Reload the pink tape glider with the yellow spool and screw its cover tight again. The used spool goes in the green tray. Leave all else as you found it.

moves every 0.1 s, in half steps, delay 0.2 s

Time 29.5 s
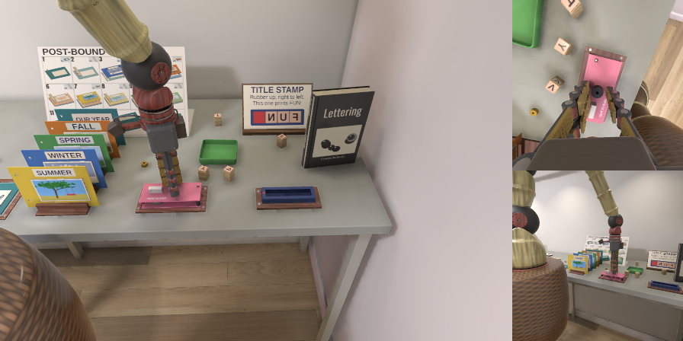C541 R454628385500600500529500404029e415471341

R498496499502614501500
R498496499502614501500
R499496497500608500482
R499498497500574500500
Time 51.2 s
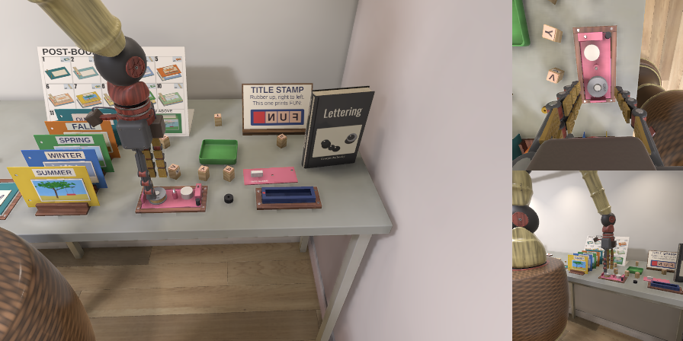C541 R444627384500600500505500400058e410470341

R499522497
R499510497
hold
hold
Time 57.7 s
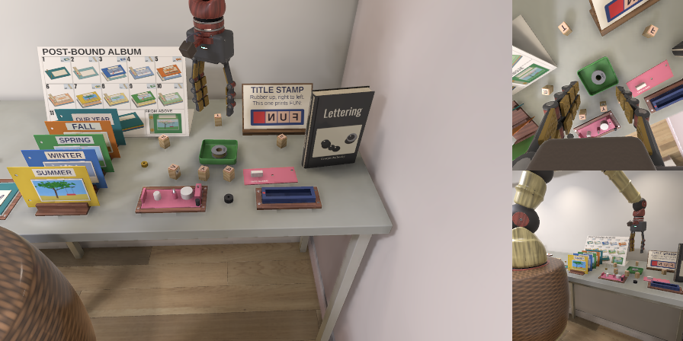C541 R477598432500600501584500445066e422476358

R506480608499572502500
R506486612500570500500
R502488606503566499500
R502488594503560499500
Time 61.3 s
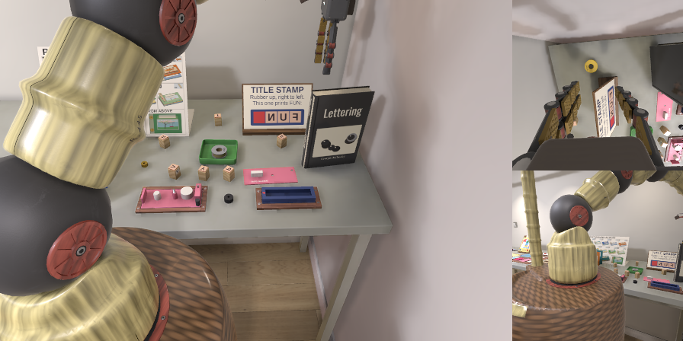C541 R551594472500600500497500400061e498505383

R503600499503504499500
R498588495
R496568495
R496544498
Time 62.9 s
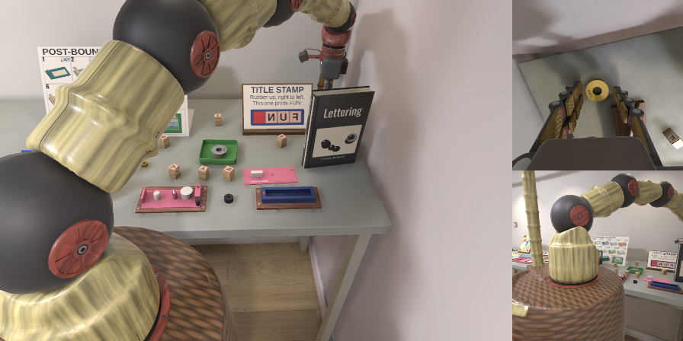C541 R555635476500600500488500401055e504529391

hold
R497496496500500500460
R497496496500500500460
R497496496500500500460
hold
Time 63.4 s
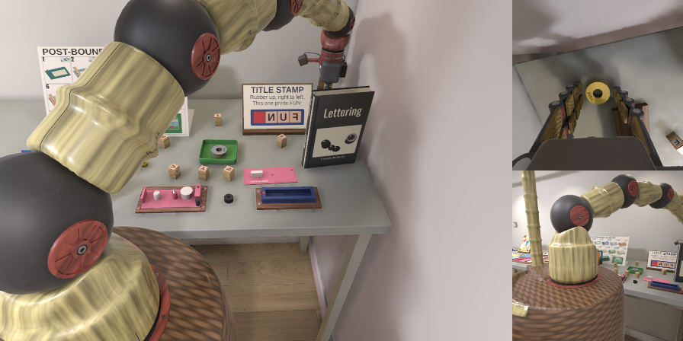C541 R555636476500600500488500401055e504530391

hold
R497496496500500500460
R497496496500500500460
R499496497500500500490
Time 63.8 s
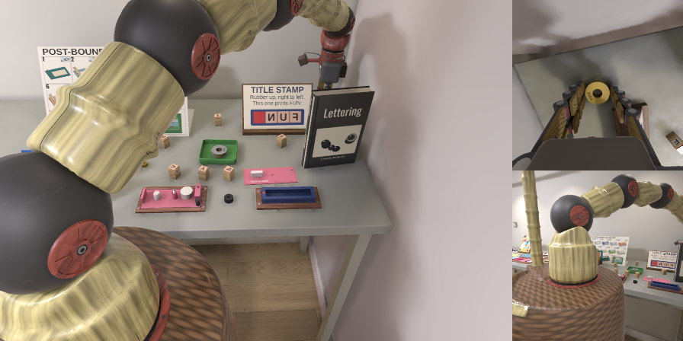C541 R555636476500600500488500401041e504530391

R499496497500500500490
R497496496500500500490
R496496498
hold
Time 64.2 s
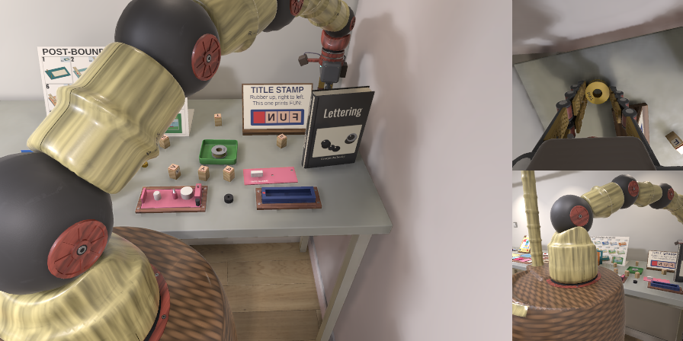C541 R555636476500600500488500401040e504530391

hold
hold
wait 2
R497480496
R498460495
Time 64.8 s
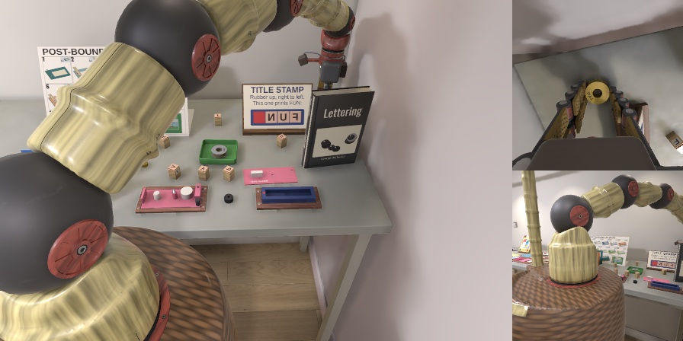C541 R555636476500600500488500401039e504530391

R499428493
R500406491
R500388487
R499384481500500500500
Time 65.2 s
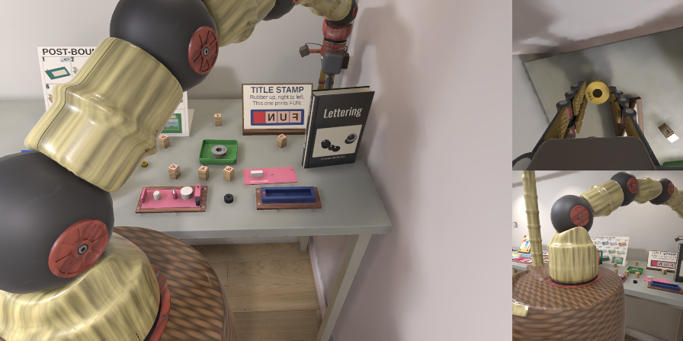C541 R555627476500600500488500401039e503525390

R486388472
R467400460500498500500
R442430444
R420460433497496501500
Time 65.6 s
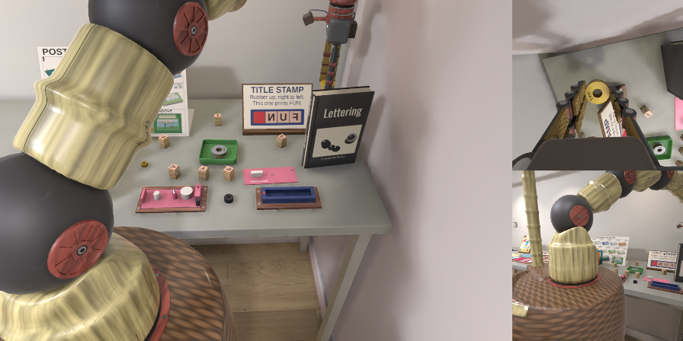C541 R554604472500600501488501401039e501510384

R407490428497496501500
R404500428497496501500
R404506428499496502500
R407504428499496502500
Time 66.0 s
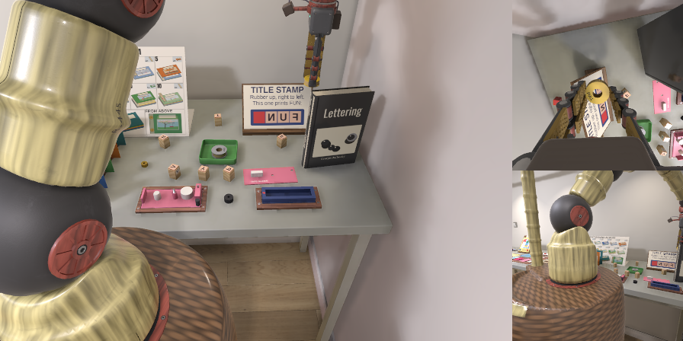C541 R535598457501600501491501400039e488487371

R408506426499496502500
R411508425497496501500
R412512423499496502500
R412514423499496502500
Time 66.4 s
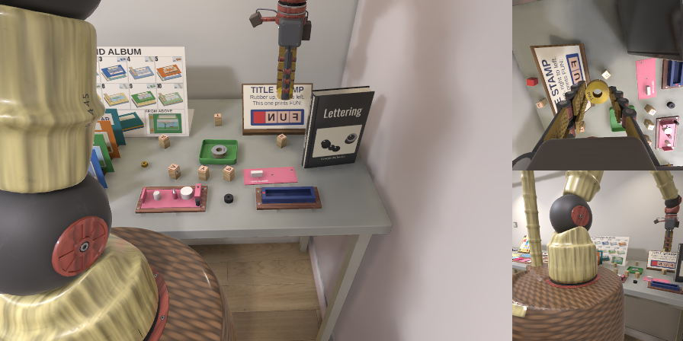C541 R516600442501600501494501400039e477475359

R413518422499496502500
R415518421497496501500
R417520422499496502500
R417522422499494502500
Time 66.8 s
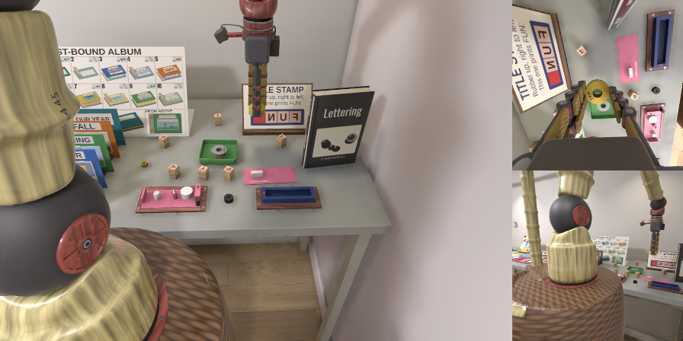C541 R498604426501600501497501400039e468468349

R418522420
R418522420499496502500
R418522420499496502500
R417522422499494502500
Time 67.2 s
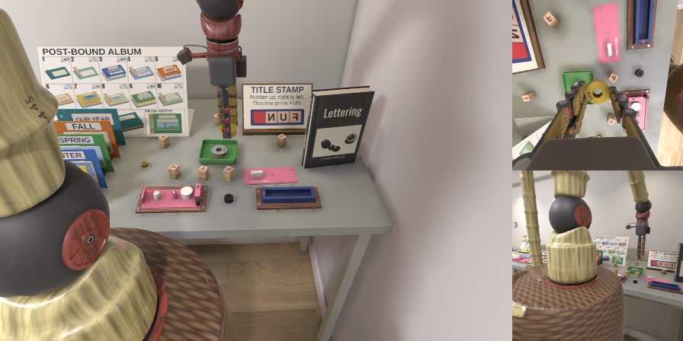C541 R482608412501600501500501400039e462465342

R417524422
R419526423499496502500
R426534426
R436538437
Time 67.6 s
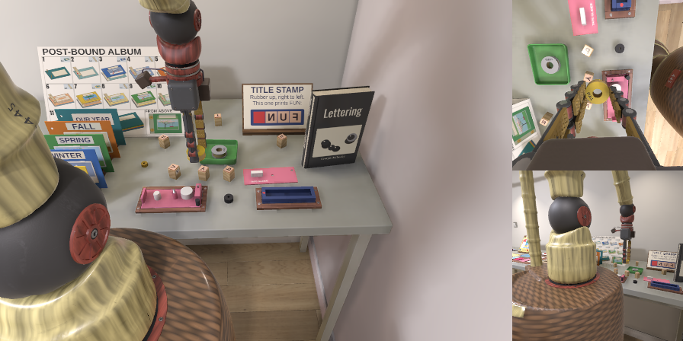C541 R463614394501600500504500400039e453462331

R453534452
R470522471
R487510486
hold
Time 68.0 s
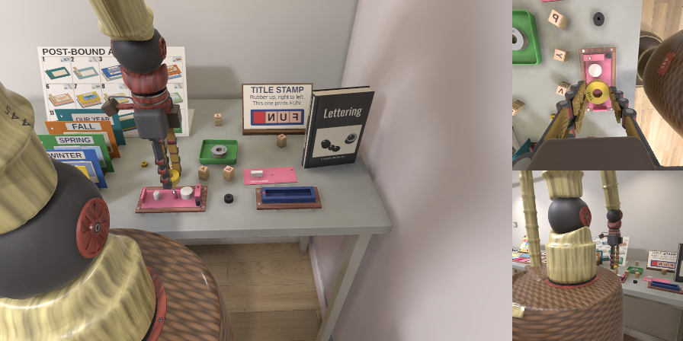C541 R452621384501600500504500400039e450463330

hold
hold
hold
hold
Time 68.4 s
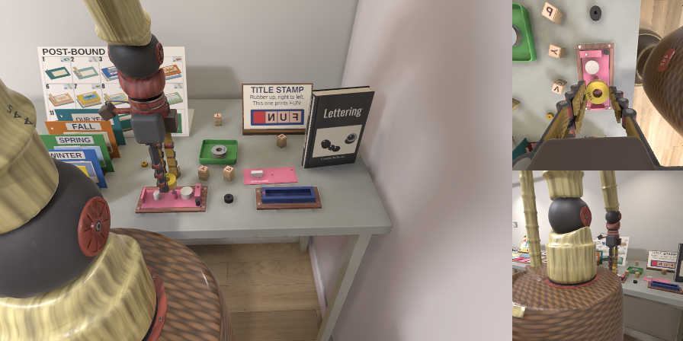C541 R452622384500600500504500400039e450463330

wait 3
R493502496
R481510497500498500500
R468522496
R462530498
R473532499
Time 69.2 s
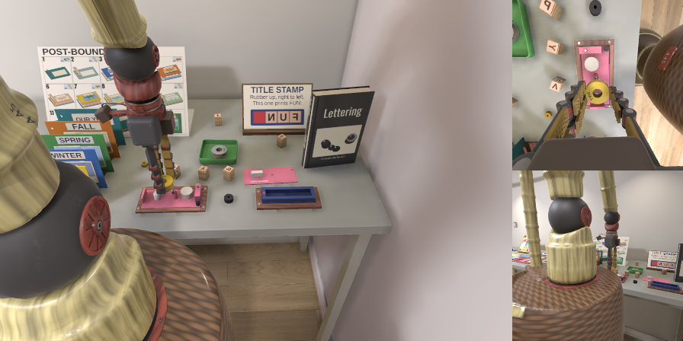C541 R448624384501600500505500400039e448464332

R491526500
R502522496
R505518496
R502514496
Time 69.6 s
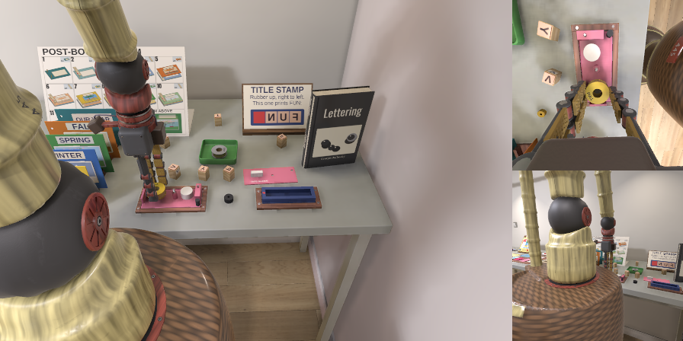C541 R444631384500600500505500400039e447467338

R501512498
R501508498
hold
hold
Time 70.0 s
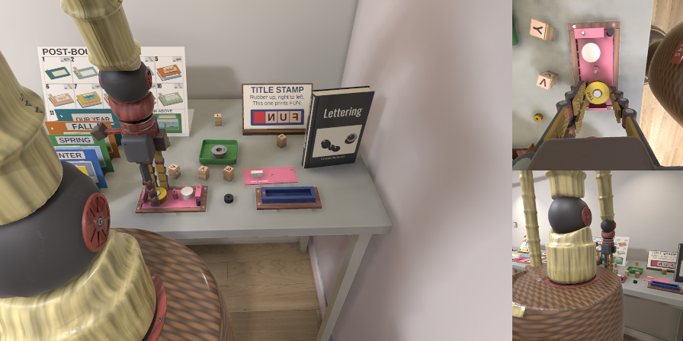C541 R444633384500600500505500400039e447469340

R501502498500500500512
hold
hold
hold
hold
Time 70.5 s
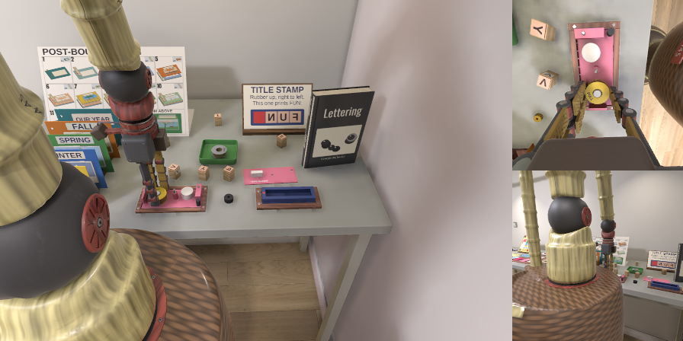C541 R444633384500600500505500400039e447469340

R502496496
R502488496
R502476496
R507456499502500501482
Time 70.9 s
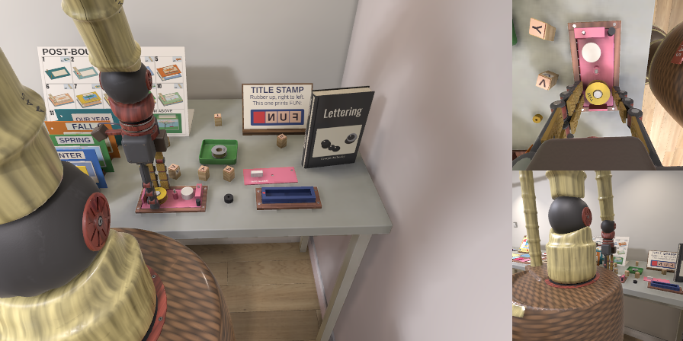C541 R444634384500600500505500400052e447469340

R520434504
R546436516500498500500
R578462528
R600488538498498499500
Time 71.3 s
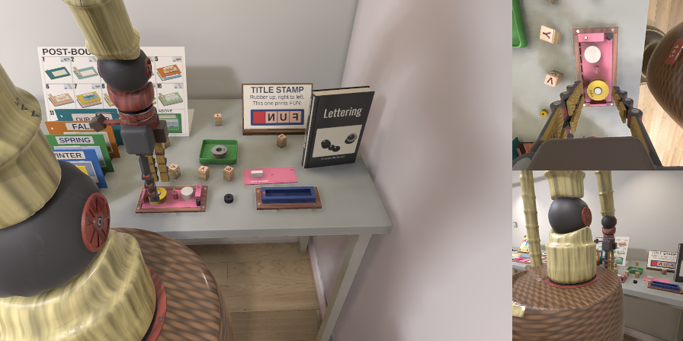C541 R446626384500600501505501400052e448465334

R609498542
R610498541499498497500
R607496537
R607496537502498496500
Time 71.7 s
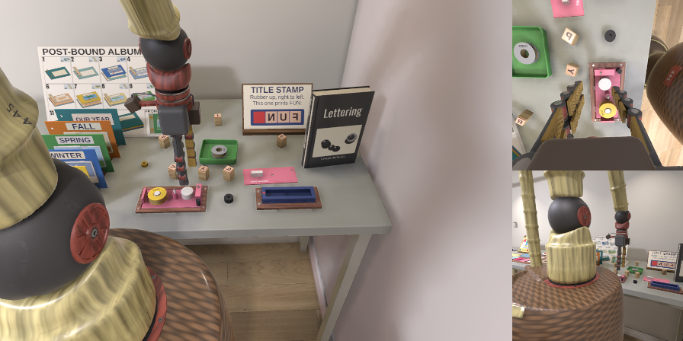C541 R467622393499600500507500400045e458465337

R607496537502498496500
R605500538502496496500
R597506536
R576514527
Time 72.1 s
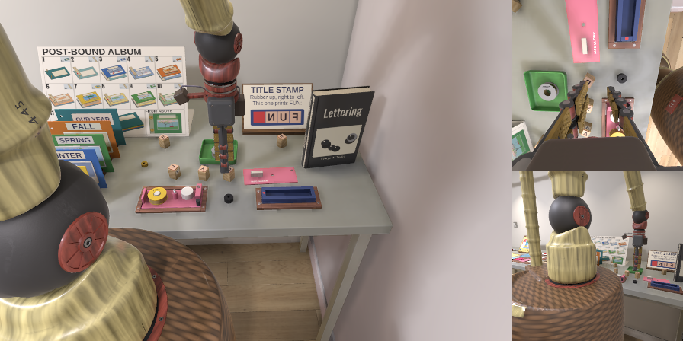C541 R486621400499600500508500400034e465467341

R551520516
R524516506
R507508499501498498500
R501500498
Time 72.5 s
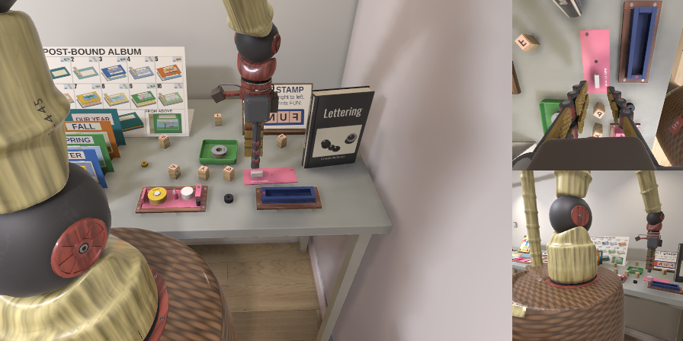C541 R502625406499600500509500400034e474472348

hold
hold
hold
R501510498500500500490
